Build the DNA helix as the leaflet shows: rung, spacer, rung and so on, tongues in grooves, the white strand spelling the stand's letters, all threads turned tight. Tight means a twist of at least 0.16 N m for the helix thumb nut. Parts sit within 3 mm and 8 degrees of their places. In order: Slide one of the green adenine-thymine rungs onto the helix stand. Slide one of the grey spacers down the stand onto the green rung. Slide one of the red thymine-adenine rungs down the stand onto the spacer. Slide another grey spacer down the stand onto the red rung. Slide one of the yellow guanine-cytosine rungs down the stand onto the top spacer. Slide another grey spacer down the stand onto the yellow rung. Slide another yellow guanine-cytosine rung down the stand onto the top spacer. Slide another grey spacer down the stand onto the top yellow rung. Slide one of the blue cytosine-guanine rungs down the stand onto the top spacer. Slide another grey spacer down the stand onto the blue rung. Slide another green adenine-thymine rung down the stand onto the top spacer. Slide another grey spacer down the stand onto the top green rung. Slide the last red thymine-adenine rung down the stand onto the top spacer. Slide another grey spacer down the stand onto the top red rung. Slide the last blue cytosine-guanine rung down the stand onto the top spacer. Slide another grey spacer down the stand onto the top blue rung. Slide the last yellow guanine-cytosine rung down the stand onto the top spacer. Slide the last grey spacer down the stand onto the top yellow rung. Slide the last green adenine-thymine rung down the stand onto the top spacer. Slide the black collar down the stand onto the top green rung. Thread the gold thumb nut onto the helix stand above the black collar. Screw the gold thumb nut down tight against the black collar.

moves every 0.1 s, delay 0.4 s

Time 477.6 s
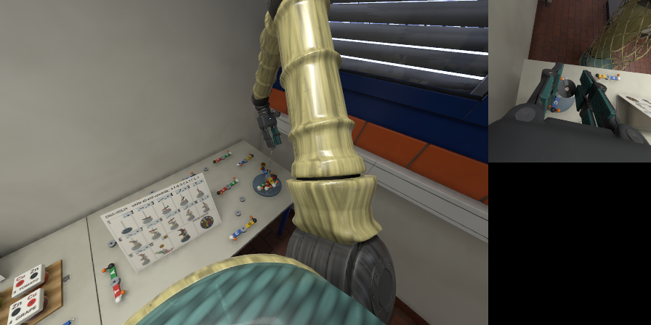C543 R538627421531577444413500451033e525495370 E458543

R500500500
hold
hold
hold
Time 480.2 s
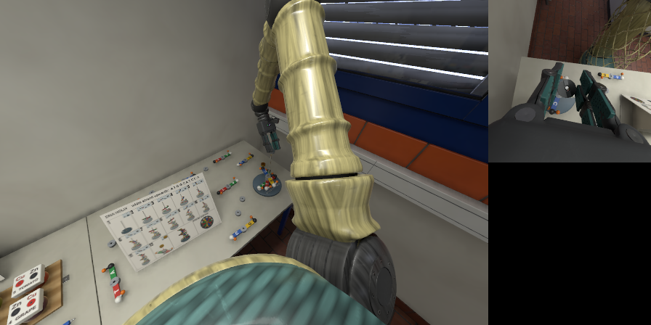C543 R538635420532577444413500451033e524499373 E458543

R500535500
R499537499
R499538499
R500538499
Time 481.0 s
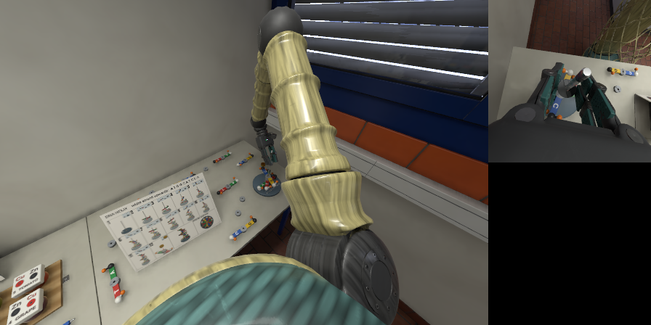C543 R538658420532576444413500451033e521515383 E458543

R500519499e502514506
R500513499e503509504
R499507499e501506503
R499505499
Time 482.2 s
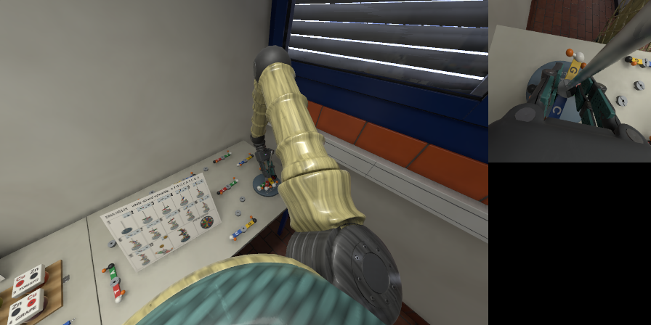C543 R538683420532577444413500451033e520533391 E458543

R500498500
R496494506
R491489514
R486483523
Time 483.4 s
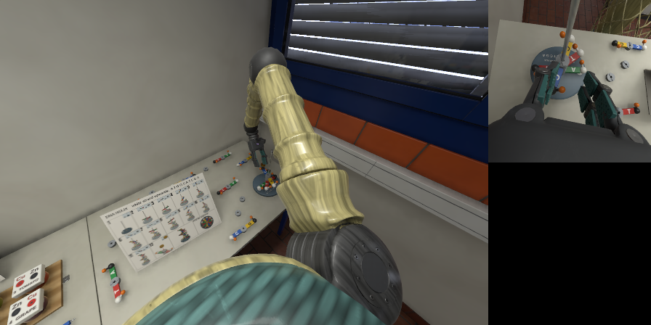C543 R521672435523577440407500464046e515536392 E458543

R443505497500520501500
R444506497500520501500
R443506496500520501500
R444507495500521500500
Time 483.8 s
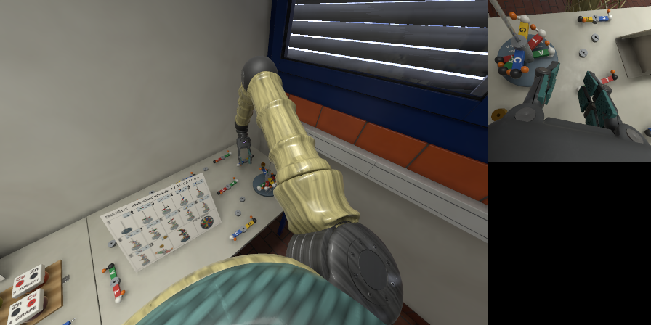C543 R496673436506577436400501492046e509541392 E458543

R444507495500521500500
R444508496500520501500
R444508496500520501500
R444509495500520501500
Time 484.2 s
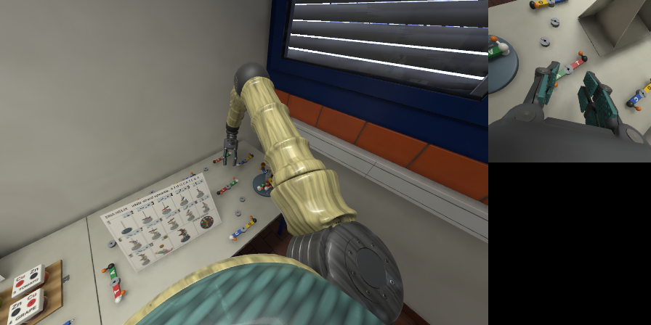C543 R472676435487577437402501521046e503545391 E458543

R444510494501521501500
R444510494501521500500
R445511494500520500500
R445513494500520501500
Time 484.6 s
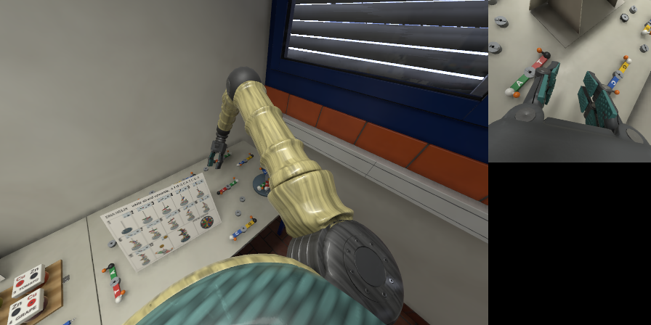C543 R448680434470576443412501548046e496548390 E458543

R447515495500520501500
R454514495500518501500
R462514495501515500500
R473513495501510500500
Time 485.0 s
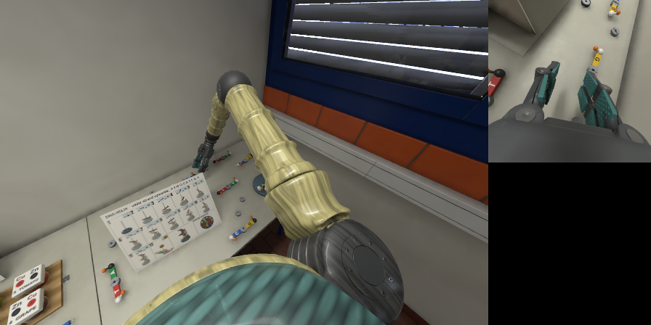C543 R424684432455577455430501571046e488551388 E458543

R483512496
R491509497
R496505498
hold
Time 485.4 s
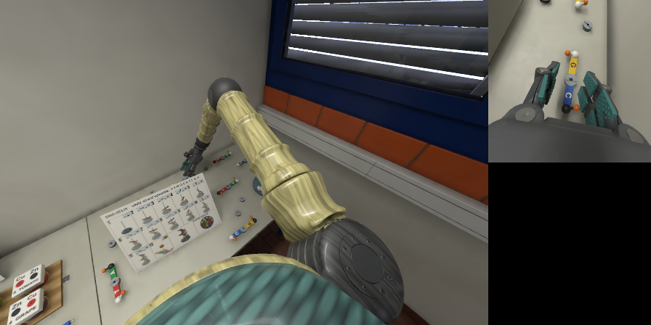C543 R405690430445577466448500586046e481555386 E458543

R500500499500501500500
hold
R500500500
hold
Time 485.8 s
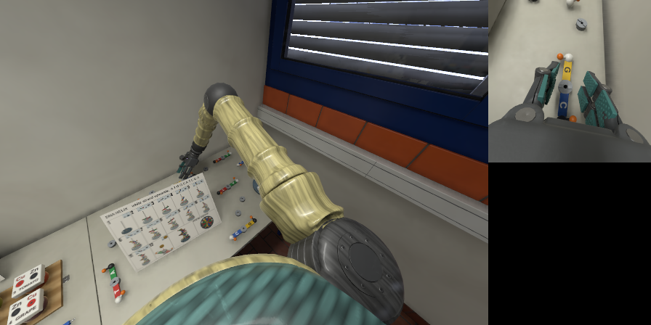C543 R402694429445577468450500587046e480557385 E458543

hold
R497507498
R494516497
R494520497
R497518498
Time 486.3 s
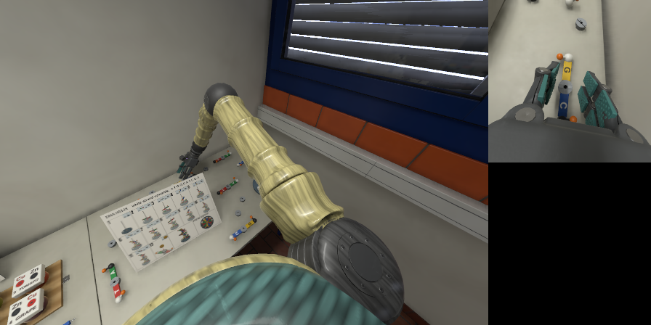C543 R402694430444577468451500587046e480557386 E458543

R499513499
R500509499
R499505500
R500504500
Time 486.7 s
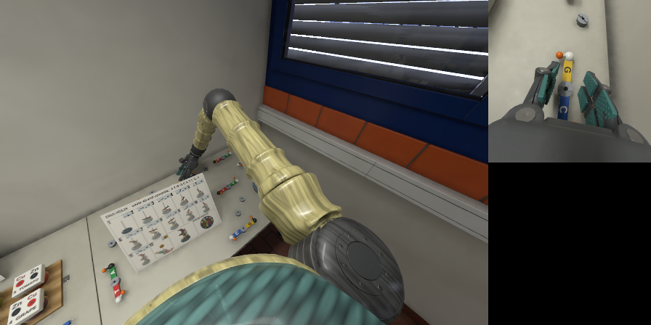C543 R400700429445577468450501587046e478564386 E458543

R500502499
hold
hold
hold
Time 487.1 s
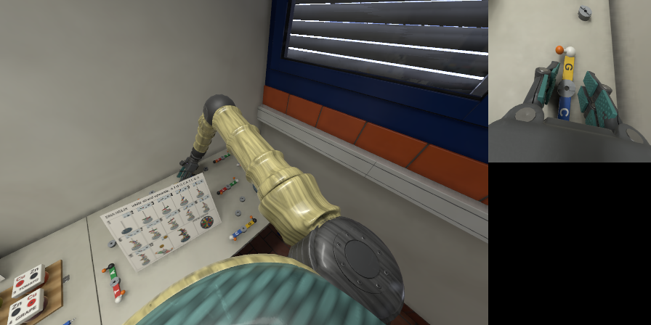C543 R399704429444577468451500587046e478567386 E458543

R500500500500500500460
R500500500500500500460
R500500500500500500460
R500499499500500500490
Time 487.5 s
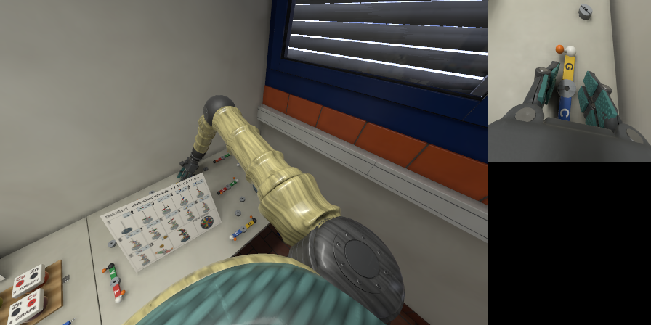C543 R399704429444577468451500587046e478567386 E458543

R500499499500500500490
R500499500500500500490
hold
hold
hold
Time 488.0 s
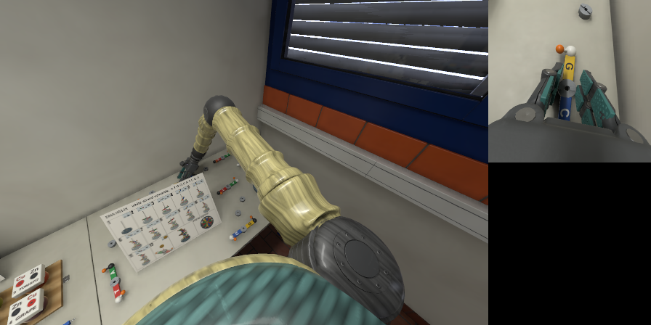C543 R400704429444577468451500587033e478567386 E458543

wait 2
R500494499
R500487499
R501475500500498500500e498479496
R503465499500495500500
R509457498500490500500
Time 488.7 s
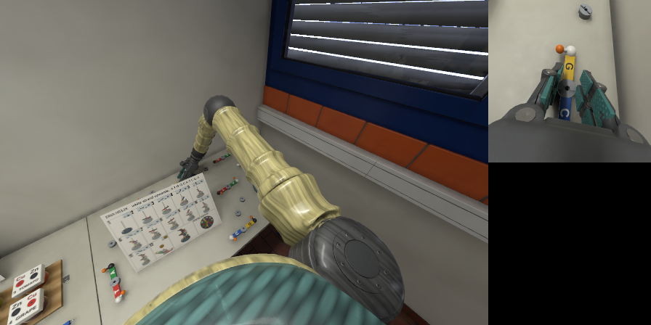C543 R400704429444577468451501587033e478567386 E458543

R518453498500484500500
R526453498500481500500
R532456498500481499500
R536460497499481499500
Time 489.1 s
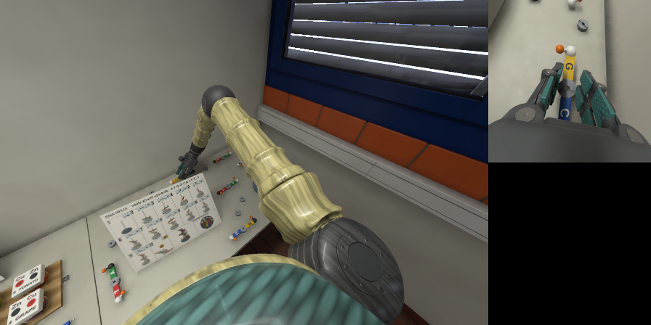C543 R401692429446577466446500584033e478558385 E458543

R539463497499481499500
R542465497499481499500
R544466497499480500500
R545468497500480500500
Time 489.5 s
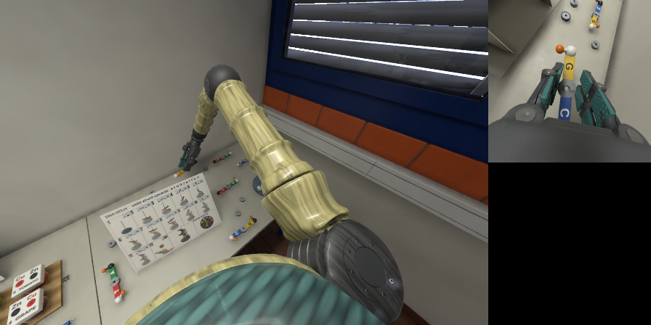C543 R414671427458577452424499565033e484541383 E458543

R545470497500481499500
R546471497499481499500
R547472497499480499500
R549474497500480499500
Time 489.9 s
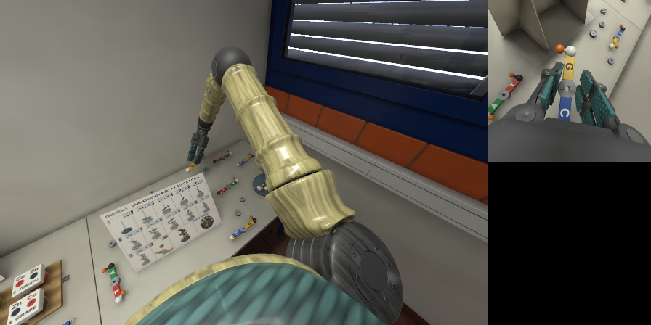C543 R433657426473577442409499542033e492530382 E458543

R549474497500481499500
R549475497499481499500e512479492
R550477498500481499500
R550479498500481499500
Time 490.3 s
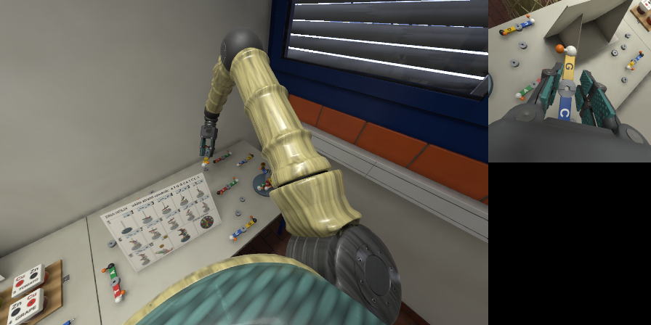C543 R453645425490577437401499515033e499520380 E458543

R551480497500480499500
R552481497500480499500
R552481497500481499500
R552483497500481498500
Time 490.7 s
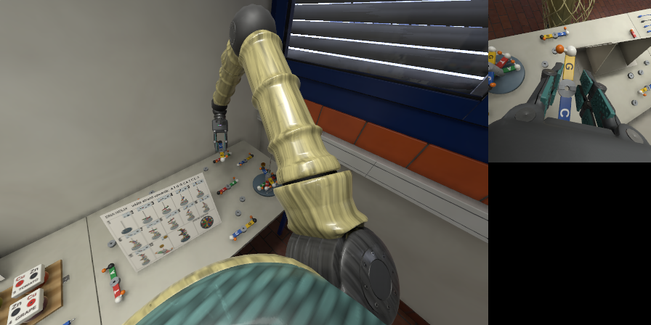C543 R475635424507577437401499488033e507510377 E458543

R552485498500481498500
R553487498500481499500
R554489498500481499500
R555492498500481499500
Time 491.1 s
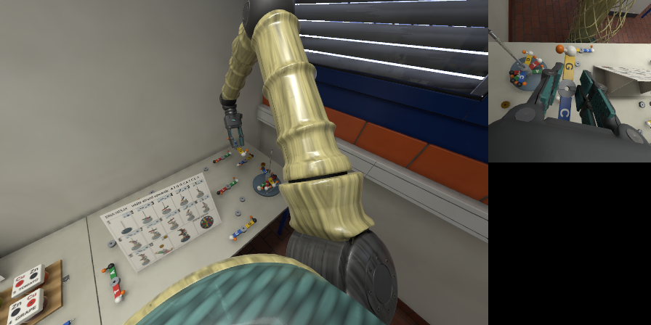C543 R494628423522577440407499464033e512503374 E458543

R553496498500481499500
R545502498500484499500e519491494
R535506498500488499500
R523508499500493499500
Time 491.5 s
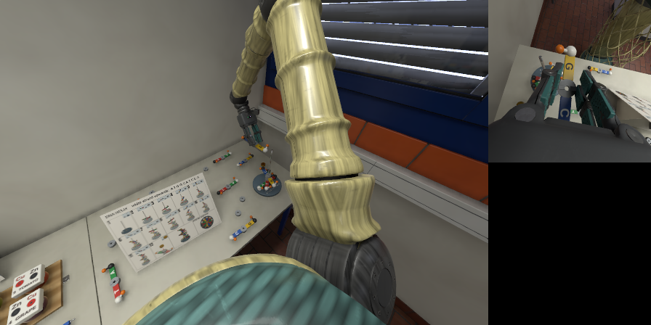C543 R517623422538577449420500440033e521495369 E458543

R514509499500497499500
R506508499
R502505500500499500500
R501502500
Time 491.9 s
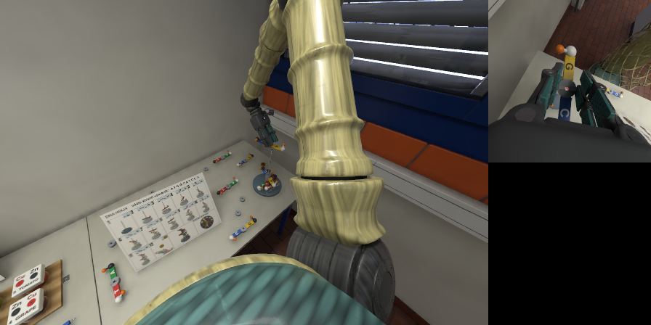C543 R536625421549577458435500424033e529491367 E458543

R501501499
hold
hold
hold
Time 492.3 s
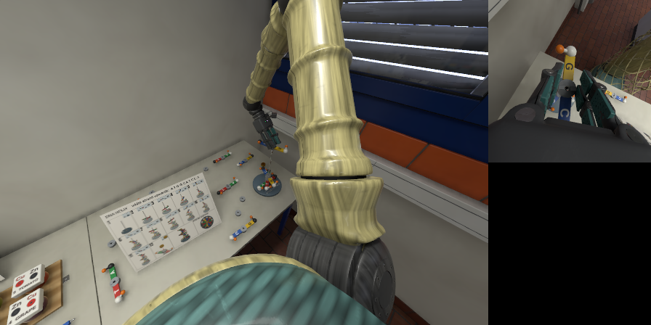C543 R538628421549576459436500423033e530492368 E458543

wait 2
R499501498
R499502497501501500500
R500503497
R500504498
R500505499
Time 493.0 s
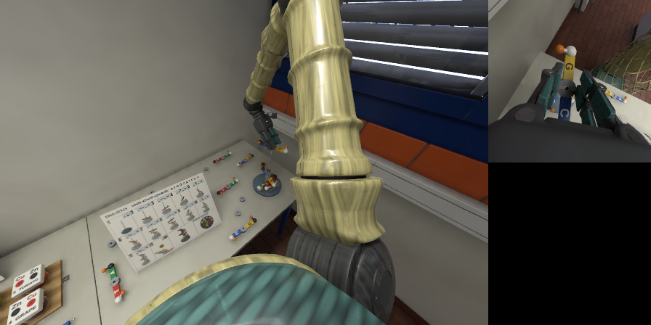C543 R538628421549576459436500423033e530492368 E458543

R499505500
R499505500
R500504499
hold
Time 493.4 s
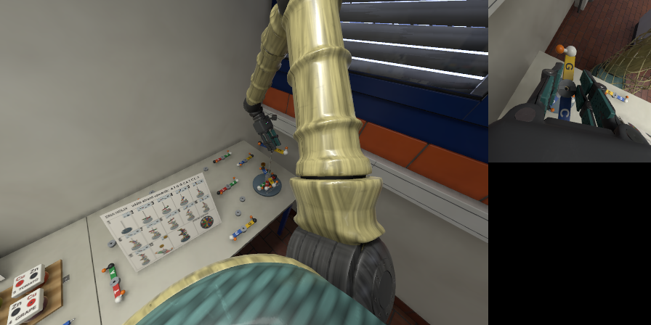C543 R538630420549577459435500424033e529493369 E458543

hold
hold
R499502499
R499506499
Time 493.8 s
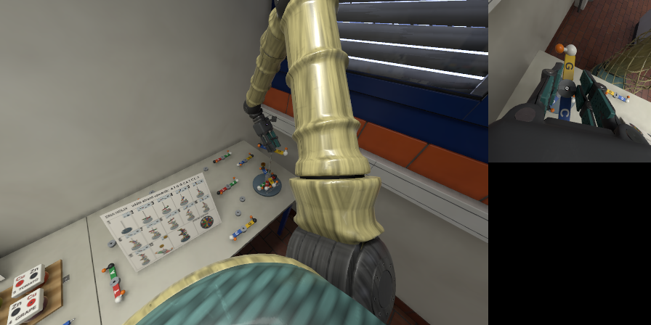C543 R538632420549577459435500424033e529494370 E458543

R499509499
R499510499
R499512499
R499515499
R499522500
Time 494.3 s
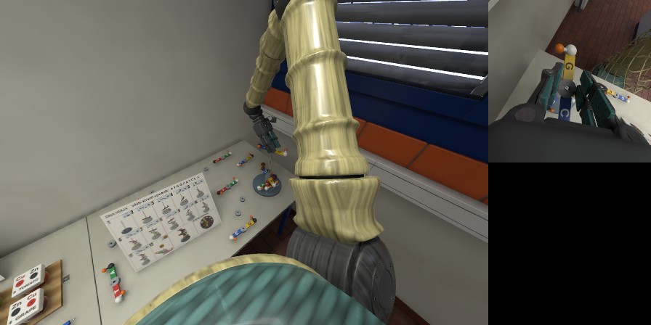C543 R538634420549577459435500424033e528496371 E458543

R499529500e499519514
R499533500
R499535500500500501500
R499536499
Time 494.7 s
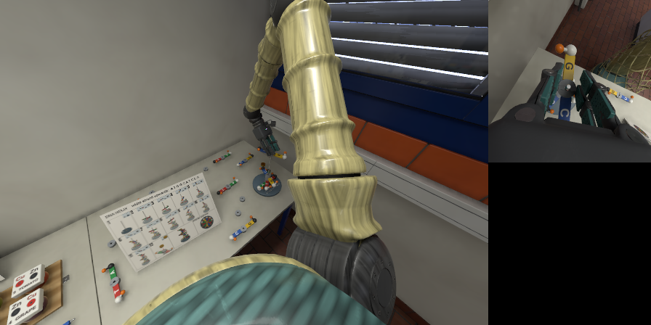C543 R538640420549577459435501424033e526500374 E458543

R499535499
R499536500
R499535500e497527514
R499531499
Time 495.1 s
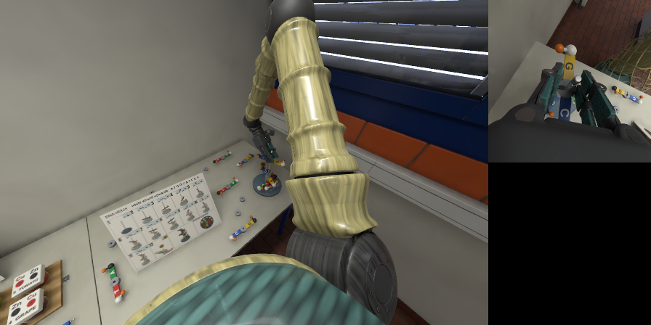C543 R538653420549576458435500424033e525508379 E458543

R499524499
R499517499
R499511499
R499507499
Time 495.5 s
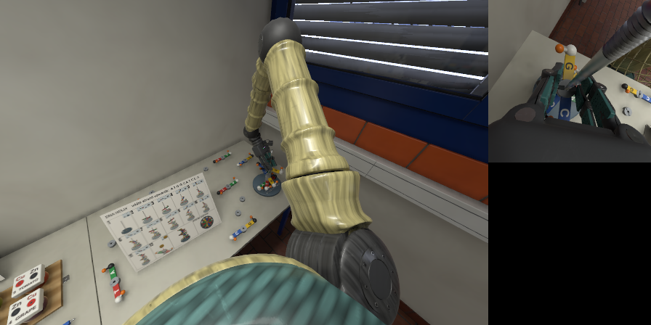C543 R538671420549576458435500424033e522522387 E458543

R499505500
R499503500
R499501499
hold
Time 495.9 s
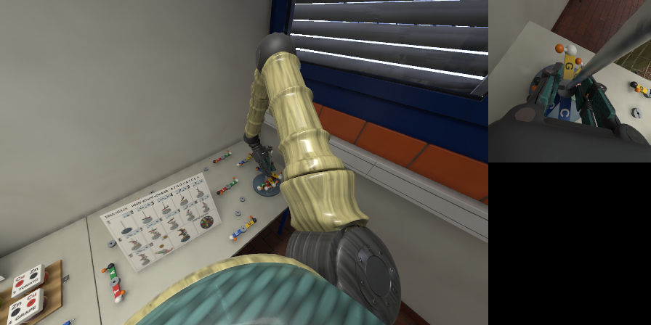C543 R538678420549577458435500424033e521527389 E458543

hold
R500500500500500500500
hold
hold
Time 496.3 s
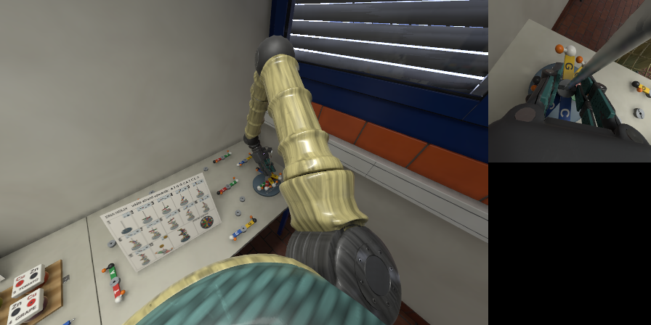C543 R538679420549577459435500424033e521527389 E458543

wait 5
R500499500500500500513
hold
hold
R500500499
hold
R496496502
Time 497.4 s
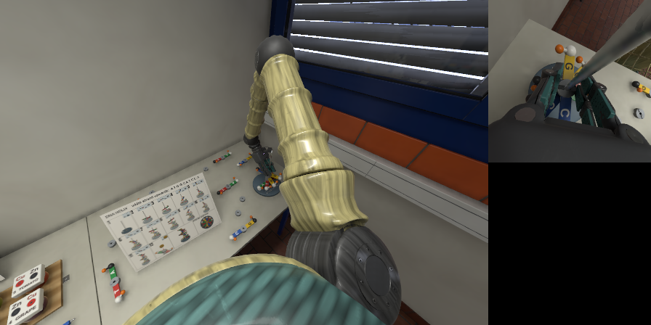C543 R538679420549577459435500424041e521527389 E458543

R490491506
R484484512
R478476517
R469474517500504500500
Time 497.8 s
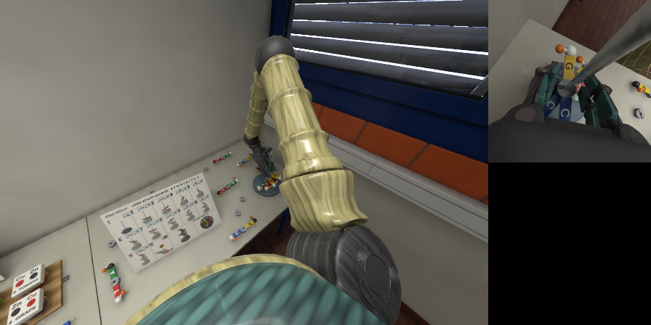C543 R538679420549577458435500424046e521527389 E458543

R460478514500509500500
R453486508500513500500
R448494501499516500500
R447500496499517500500e488513503
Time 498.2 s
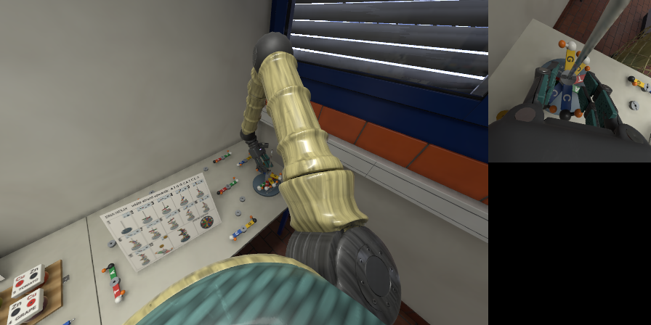C543 R530671426549577458435500424046e518524387 E458543

R445502493500518500500
R446503492500518501500
R446504491500518501500
R445506491500518500500
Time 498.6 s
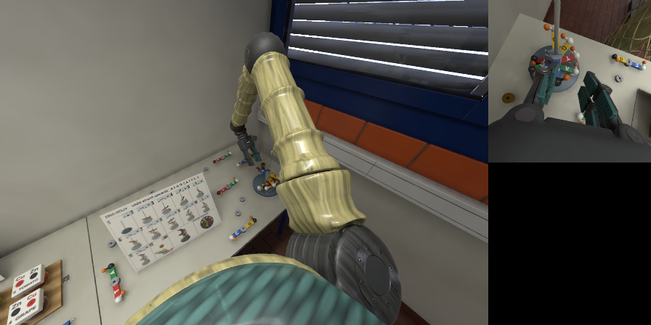C543 R513666429541577451423500436046e513526387 E458543

R446506492500518500500
R447506491500518501500
R446506490500518501500
R446507490500518501500
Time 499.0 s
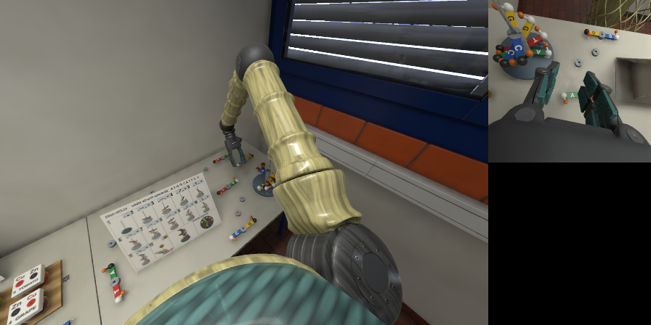C543 R486667426525577441408501462046e504533388 E458543

R445507491500518501500
R446508490500519501500
R446508490500519501500
R447508490500518501500
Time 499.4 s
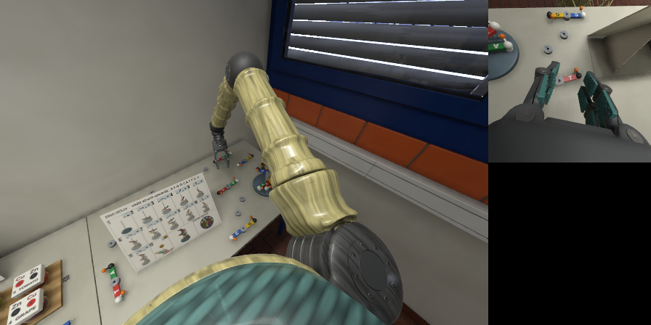C543 R463670423509577437401501486046e496538387 E458543

R446509490500518501500
R446509490500518500500
R447509490500518500500
R448509490500518501500
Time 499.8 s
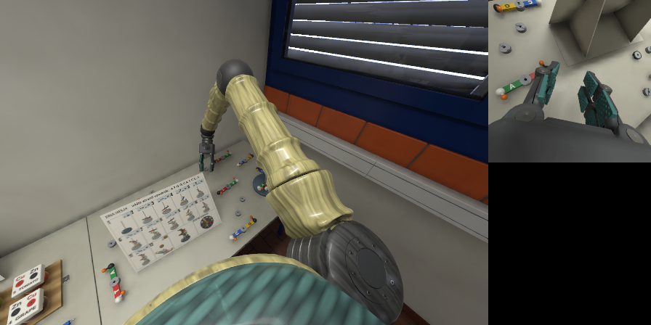C543 R439673419492577436401500513046e489543386 E458543

R448509491500519501500
R447510490500519501500
R447511490501518500500
R447511490501518500500
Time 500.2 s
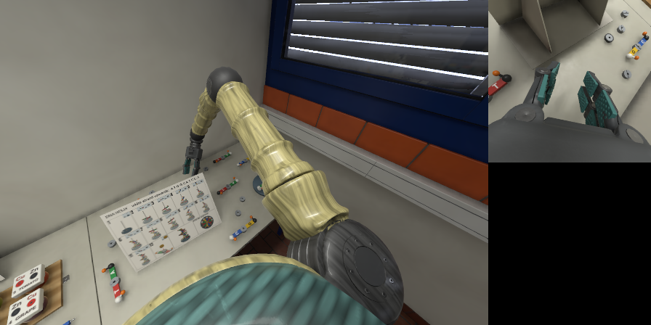C543 R416677416476577440407501538046e482547384 E458543

R448512490501518501500
R448513490500519501500
R448514491500519500500
R453515491500516500500
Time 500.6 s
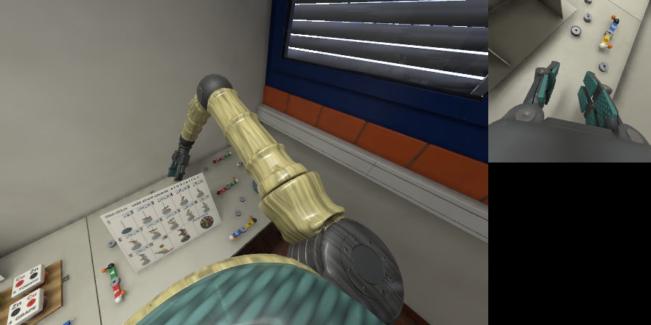C543 R393681412462577449420501561046e472551380 E458543

R460515491501513501500
R470514493501510501500
R481512495
R490509498
